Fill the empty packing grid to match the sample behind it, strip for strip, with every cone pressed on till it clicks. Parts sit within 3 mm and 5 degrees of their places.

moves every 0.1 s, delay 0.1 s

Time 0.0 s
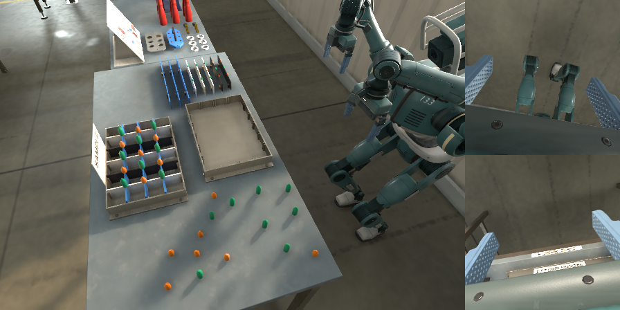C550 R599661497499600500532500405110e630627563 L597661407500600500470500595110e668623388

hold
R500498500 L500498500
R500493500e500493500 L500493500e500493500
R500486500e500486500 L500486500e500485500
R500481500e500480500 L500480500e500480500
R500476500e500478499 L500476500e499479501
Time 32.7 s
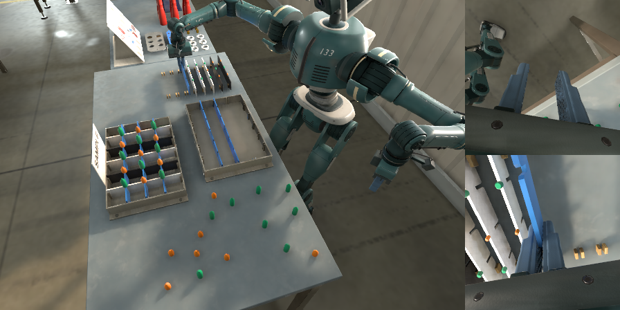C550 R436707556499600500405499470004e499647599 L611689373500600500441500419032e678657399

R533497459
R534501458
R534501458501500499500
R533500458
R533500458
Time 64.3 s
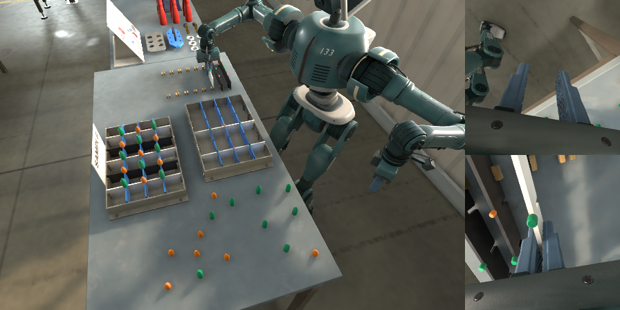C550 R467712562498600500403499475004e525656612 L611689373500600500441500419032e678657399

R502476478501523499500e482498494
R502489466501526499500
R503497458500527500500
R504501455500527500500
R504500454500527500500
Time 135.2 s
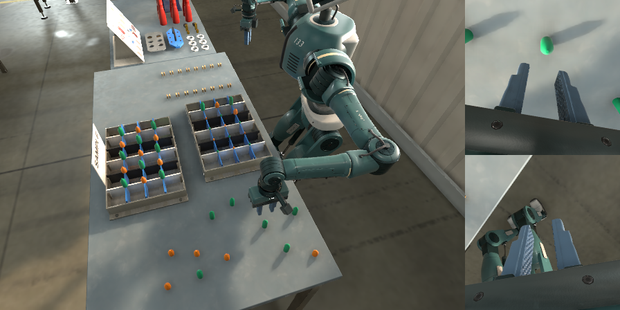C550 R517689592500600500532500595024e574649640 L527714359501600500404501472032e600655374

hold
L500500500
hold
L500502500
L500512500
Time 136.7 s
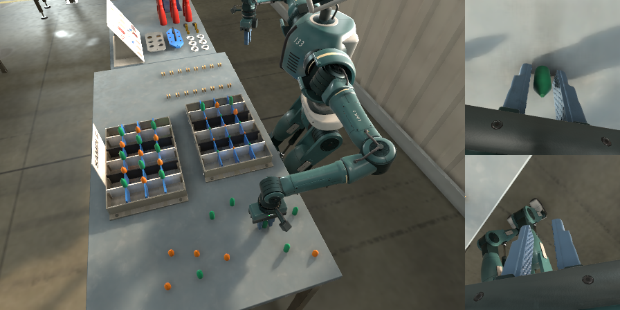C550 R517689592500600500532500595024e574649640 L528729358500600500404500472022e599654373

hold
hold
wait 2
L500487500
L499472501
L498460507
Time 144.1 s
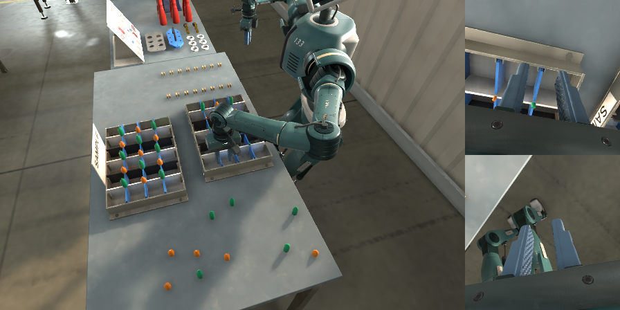C550 R517689592500600500532500595024e574649640 L492704406501600500404501472032e559639373

L502498443
L502498443
L502498444
L503497444
L502497443
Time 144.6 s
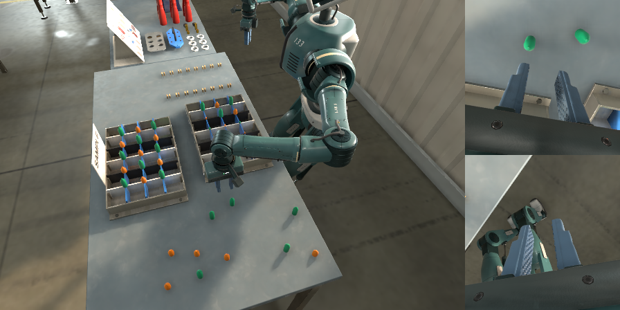C550 R517689592500600500532500595024e574649640 L494703372501600500404501472032e569643371

L502498443
L502501444500500501500e492496502
L502506445e487495503
L501518450
L500530458
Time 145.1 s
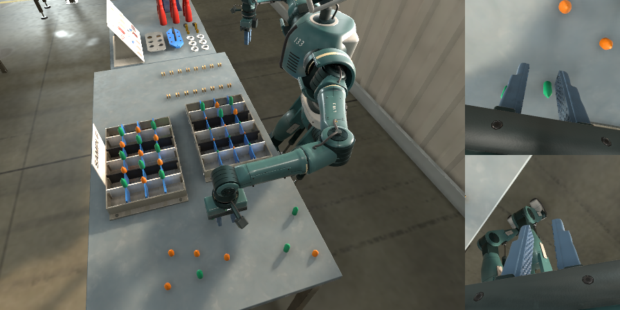C550 R517689592500600500532500595024e574649640 L496703345500600501404501472032e566642371

L500532470
L499526480
L499515490
hold
hold
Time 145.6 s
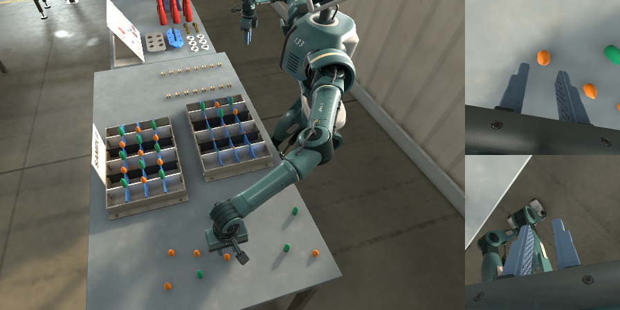C550 R517689592500600500532500595024e574649640 L496716330500600501404501472032e555645374

hold
L500513500
L499525500
L499530500
L499526500499500500500
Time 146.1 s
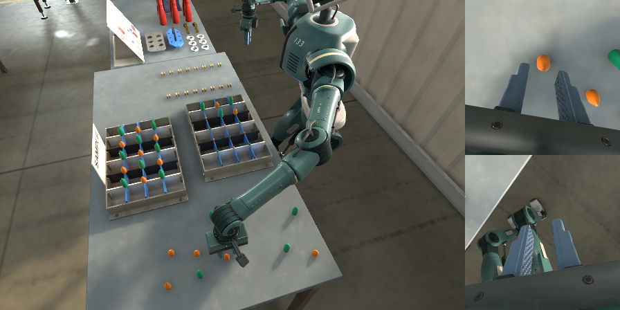C550 R517689592500600500532500595024e574649640 L496723330500600500404500472032e552648375

L500516499
hold
L500500500
L500500501500500500468
hold
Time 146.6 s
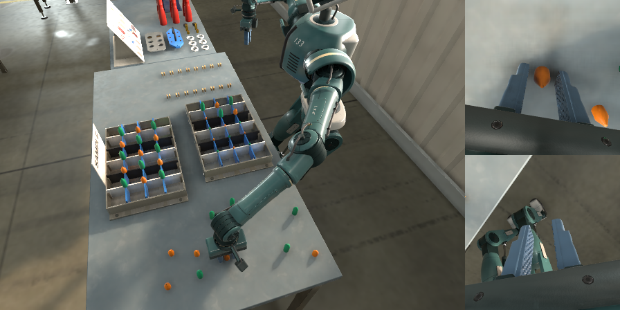C550 R517689592500600500532500595024e574649640 L496729330500600499404500472032e551650375

hold
hold
hold
hold
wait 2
L500487500
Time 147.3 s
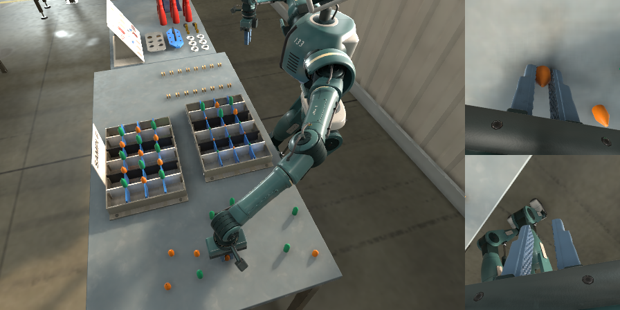C550 R517689592500600500532500595024e574649640 L496729330500600499404500472017e551650375

L500473501
L499461505
L498457513
L495467529
L493483544
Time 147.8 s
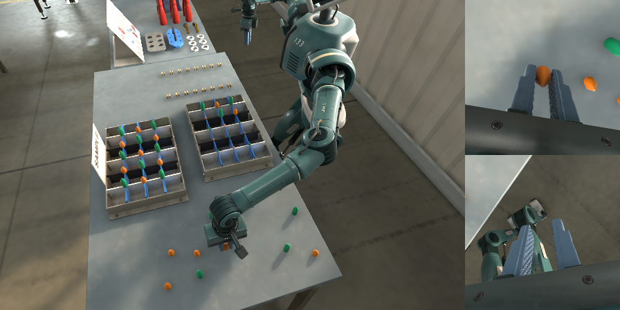C550 R517689592500600500532500595024e574649640 L495712334500600499404500472017e557644373

L492495552e514495498
L491499554
L491500554
L491500554
L491500554
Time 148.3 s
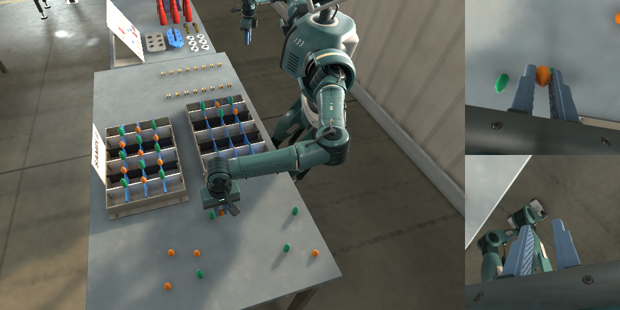C550 R517689592500600500532500595024e574649640 L491709362500600499404500472017e564642372

L491500554
L491500554
L491500553
L491499553e478492507
L491499554e477491508
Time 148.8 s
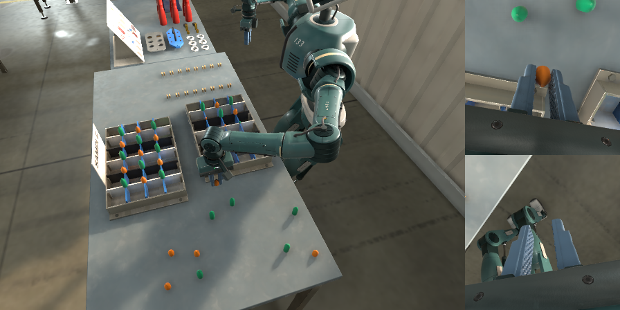C550 R517689592500600500532500595024e574649640 L486709390500600499404500472017e559641373

L491499554e474492510
L492500554e471491513
L491500553e470491515
L491499553
L491499554
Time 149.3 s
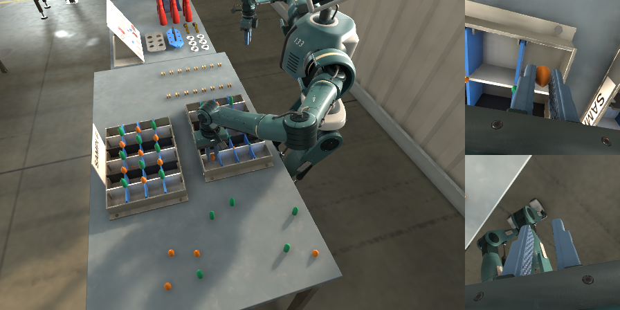C550 R517689592500600500532500595024e574649640 L481709419500600499404500472017e544636379

L491500554
L491500553
L491499553
L492499553e468495533
L491499554e469495536
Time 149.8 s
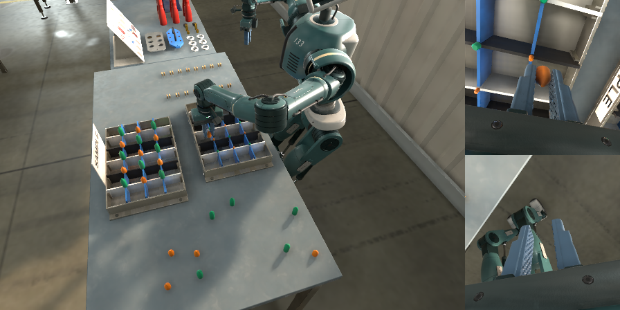C550 R517689592500600500532500595024e574649640 L476709448500600500404500472017e526634392

L491500553e471498538
L492500551e475500537
L493500542501500500500e481500532
L495500530e487501524
L497503515
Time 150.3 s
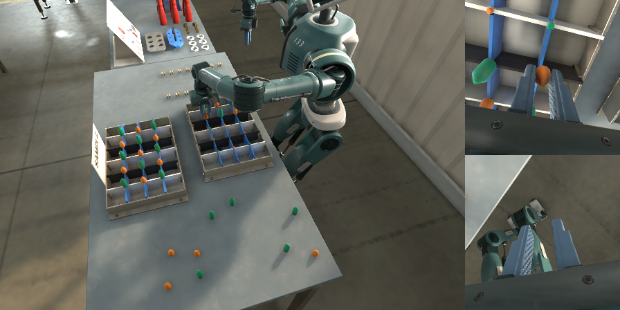C550 R517689592500600500532500595024e574649640 L472709474501600500404501472017e511633412

L499506505
L500505500
hold
hold
L500503499
L500505499
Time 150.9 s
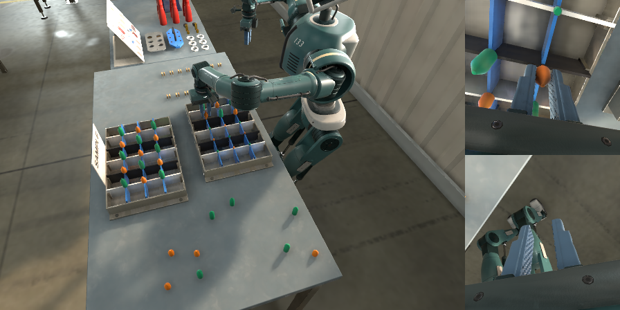C550 R517689592500600500532500595024e574649640 L471711476500600500404500472017e509634415

L499508500
L499508500
L500505500
L500502500499500500500
hold
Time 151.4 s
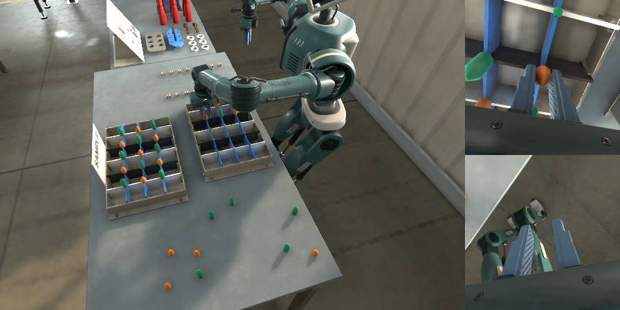C550 R517689592500600500532500595024e574649640 L471714476500600500404501472017e509635415

hold
L501505500
L501510500
L501514500
L501516499
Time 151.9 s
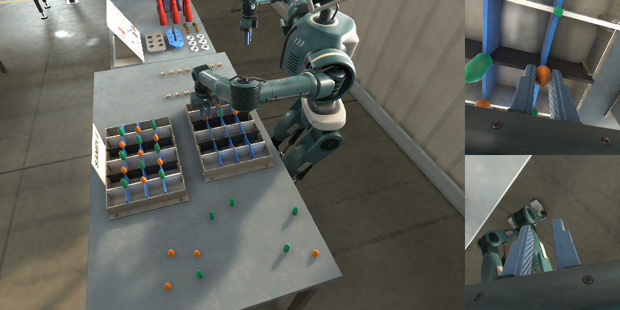C550 R517689592500600500532500595024e574649640 L471714476500600500404500472017e509636415

L501509499
L501500499
L501498499
L500498499
hold
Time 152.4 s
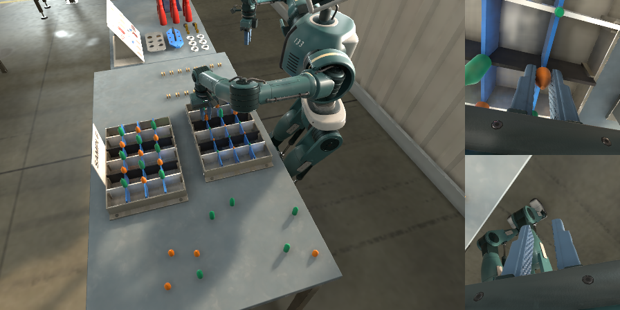C550 R517690592500600500532500595024e574649640 L471716476500600500404500472017e509636415

hold
hold
L500499499500500500510
L500499499500500500508
hold
hold
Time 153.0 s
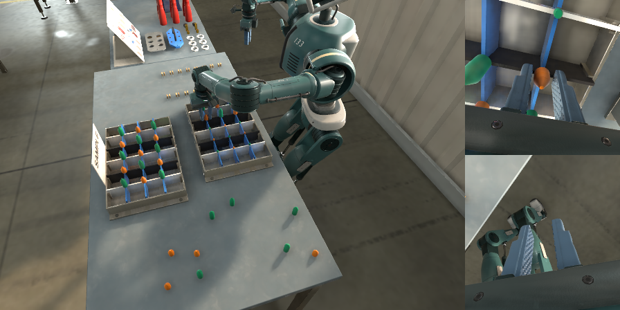C550 R517689592500600500532500595024e574649640 L471715476500600500404500472025e509636415

L501499499500500500507
L503491492
L507483482
L515482471
L524485462
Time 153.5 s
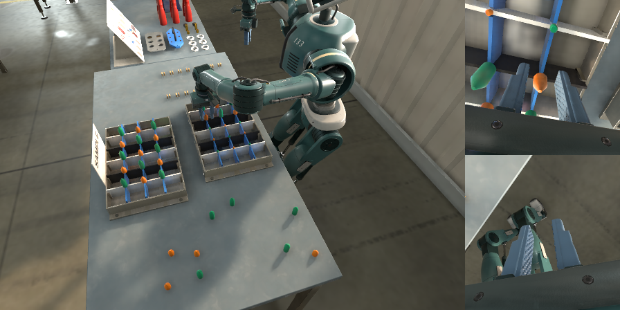C550 R517689592500600500532500595024e574649640 L473710471500600500404500472032e511634411

L530492457
L534497457e535496460
L535499458e539498461
L535499458e542501464
L535500457
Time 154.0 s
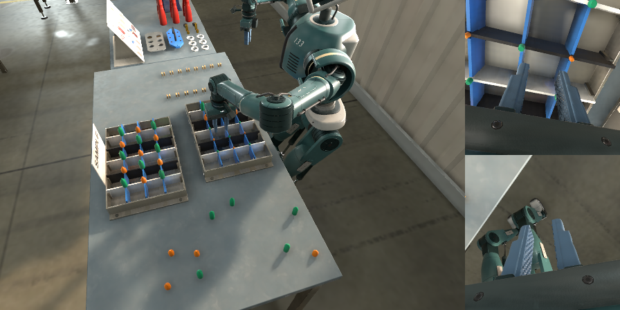C550 R517689592500600500532500595024e574649640 L490707448500600500404500472032e529631390

L534500457
L535500457
L535499458
L535499457
L535500457
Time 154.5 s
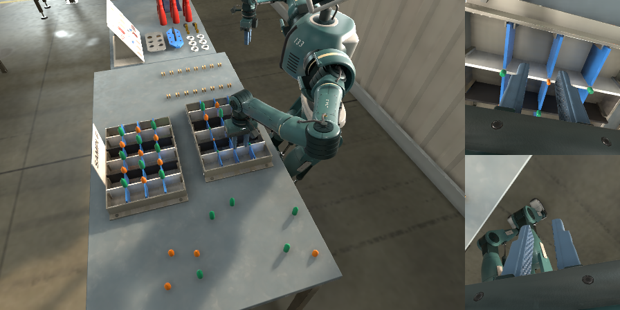C550 R517689592500600500532500595024e574649640 L509706426500600501404500472032e558638373

L535500457
L535499457
L535499457
L534500456e558530515
L535500456
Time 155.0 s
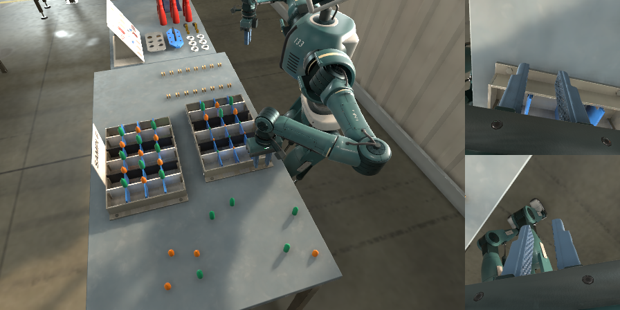C550 R517689592500600500532500595024e574649640 L528706403500600500404500472032e593653372

L535500457
L535501457e544505521
L534503456
L532512458
L529522463
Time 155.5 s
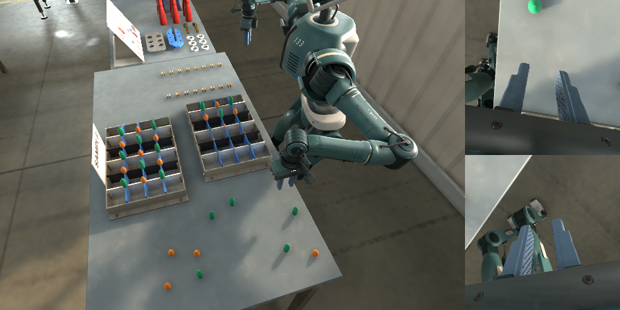C550 R517689592500600500532500595024e574649640 L546707381500600500404500472032e619661383

L523524472e518504514
L515520481
L507511491
L502504497
hold
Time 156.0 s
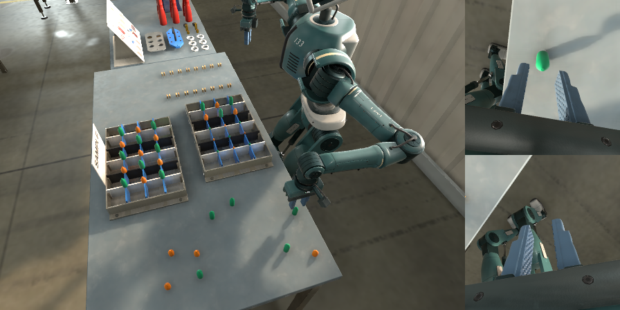C550 R517689592500600500532500595024e574649640 L555716370500600500404500472032e627662390

L500500500
L500502500
L500512500
L499524500
L499529500e499505500
L500526499e499507501
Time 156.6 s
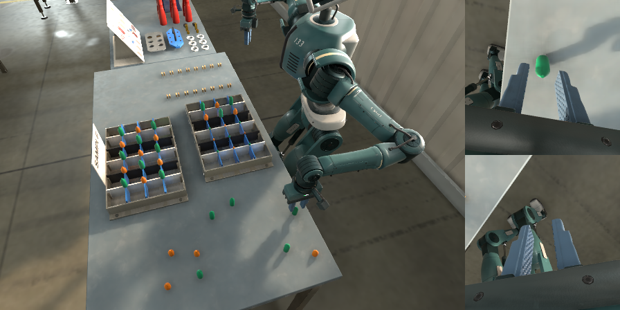C550 R517689592500600500532500595024e574649640 L555721370501600500404501472032e627662389

L500516500
hold
L500500500
L500499500500500501468
L500500500
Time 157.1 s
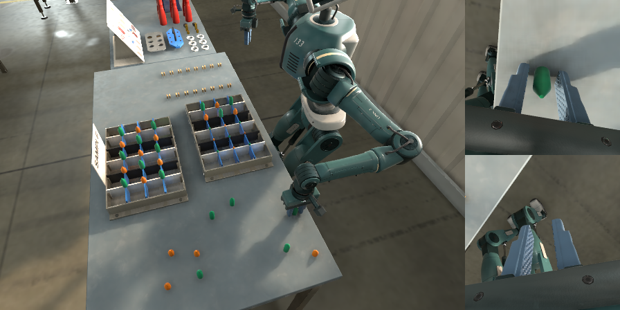C550 R517689592500600500532500595024e574649640 L555729370500600500404500472032e627664390

L500500500500500500500
hold
hold
hold
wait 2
L500488500
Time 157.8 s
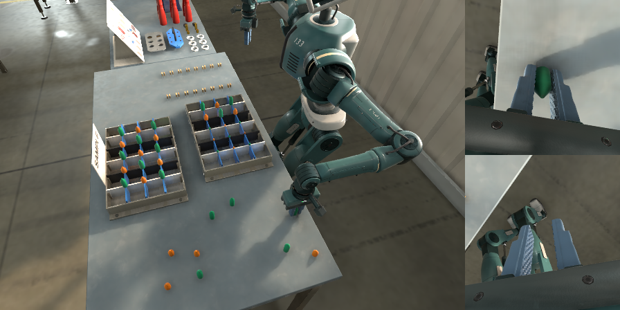C550 R517689592500600500532500595024e574649640 L555729370500600500404500472017e627664389

L499474501
L497461505e500496499
L493457510e496498496
L484468523e490498491
L475484536e479496484
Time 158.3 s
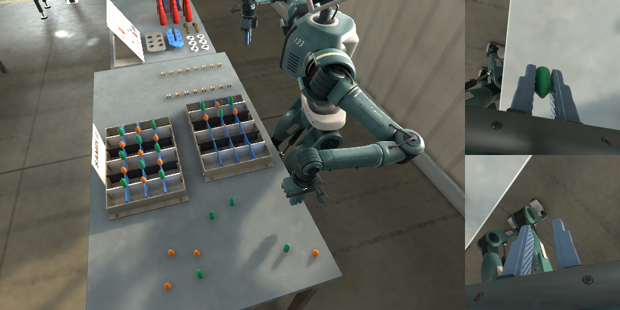C550 R517689592500600500532500595024e574649640 L552712373500600500404499472017e627662389

L469494542e472495480
L469498544e467494479
L469499545e462491478
L469499545e455488478
L470499545e449485480
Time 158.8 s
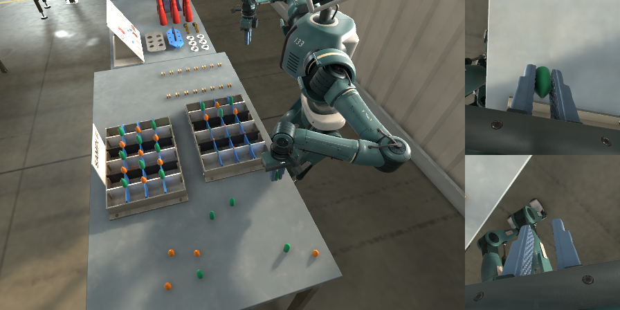C550 R517689592500600500532500595024e574649640 L536710396500600499404500472017e611659379

L471499546
L473500547
L475500548
L477499549
L479499550
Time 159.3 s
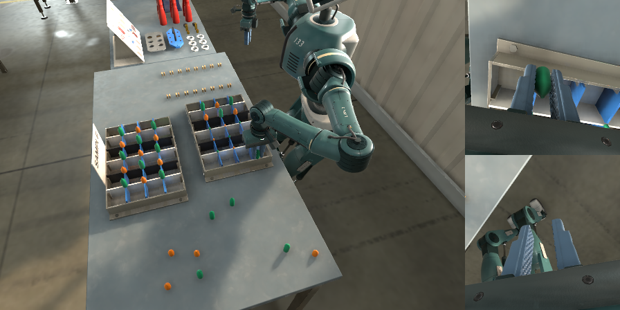C550 R517689592500600500532500595024e574649640 L521709423501600499404500472017e573644370

L481499551e432475515
L483500552
L484499552
L486499553
L487499553
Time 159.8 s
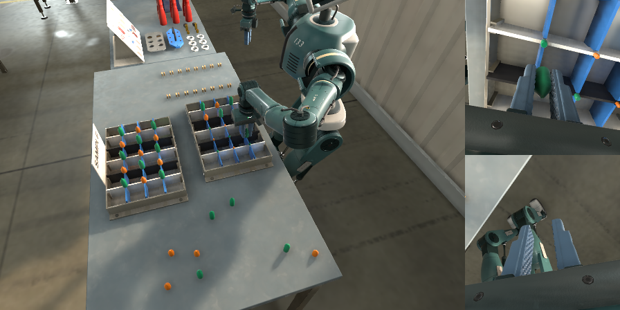C550 R517689592500600500532500595024e574649640 L513709448501600499404500472017e544635379

L488499552e451490541
L489499543
L492500530
L496504515
L498507505
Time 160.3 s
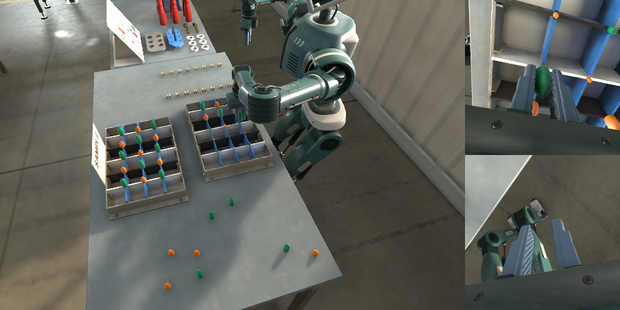C550 R517689592500600500532500595024e574649640 L508709470500600500404500472017e521631398

hold
L500502499
hold
hold
L500501500
L500502500
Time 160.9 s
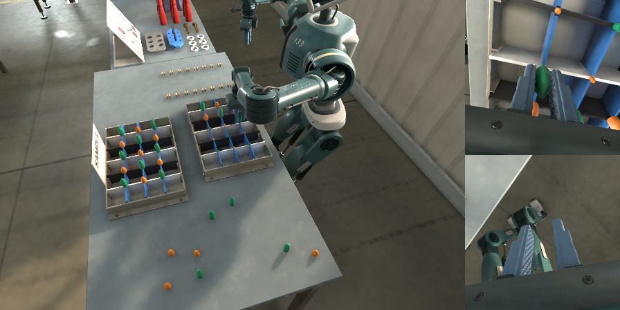C550 R517689592500600500532500595024e574649640 L508711470500600500404500472017e520632399

L500505500
L500507500
L500505500
L500502500
hold
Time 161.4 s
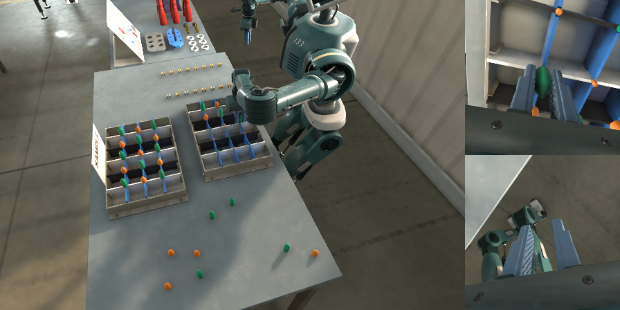C550 R517689592500600500532500595024e574649640 L508713470500600500404500472017e519634399

hold
L500505500
L500510500
L500512500
L500514499
L500508499500500499500
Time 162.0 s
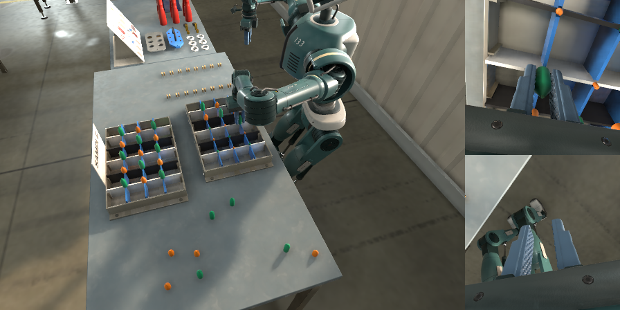C550 R517689592500600500532500595024e574649640 L508714470500600500404500472017e519634400

L500501499
L500498499
hold
hold
hold
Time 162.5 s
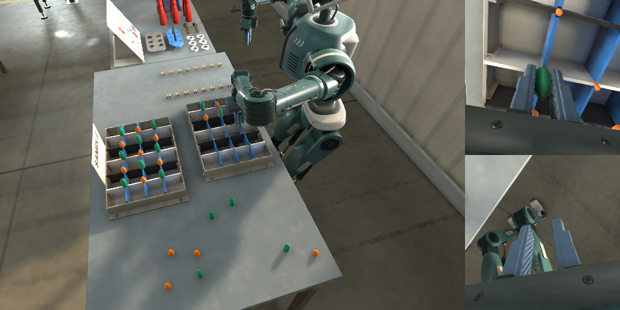C550 R517689592500600500532500595024e574649640 L508715470501600500404501472017e519635399

L500499500500500500510
L500499500500500500508
hold
hold
L501499498500500500507
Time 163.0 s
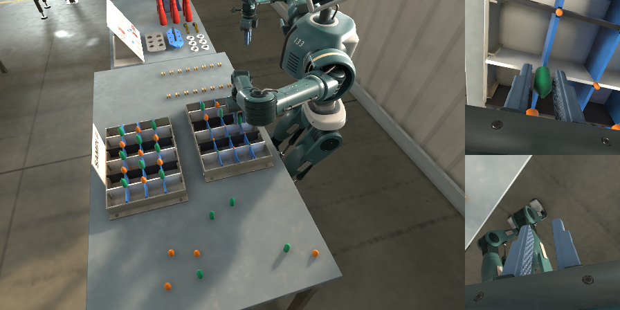C550 R517689592500600500532500595024e574649640 L508714470501600500404501472025e519635399

L503491491
L506483480e519488482
L509482466
L512486454
L514491448
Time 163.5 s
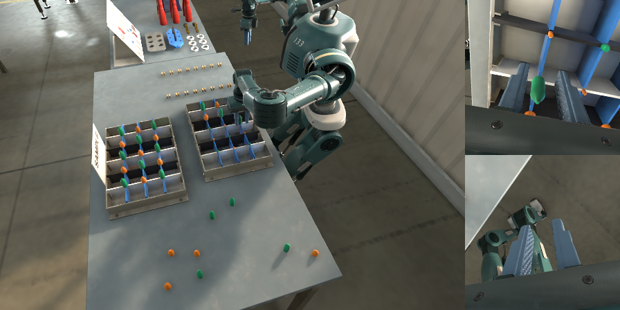C550 R517689592500600500532500595024e574649640 L510708459501600500404501472032e533632387

L515495446499500500500
L515498445
L516498445
L518498446
L519498447
